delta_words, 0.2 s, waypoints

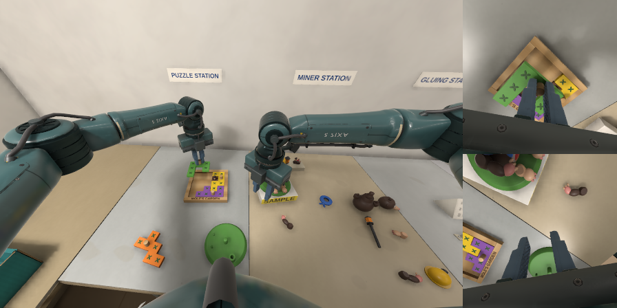R 90 367 289, 0 100 1, 70 0 -71, 30. L -124 388 454, 0 100 0, 86 1 51, 12. Base. Camera 488, 0 62 79, 100 0 0

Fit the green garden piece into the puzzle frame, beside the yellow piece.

R right 0 L right 4 down 26 away 10 cw 1 close 12 B500500500
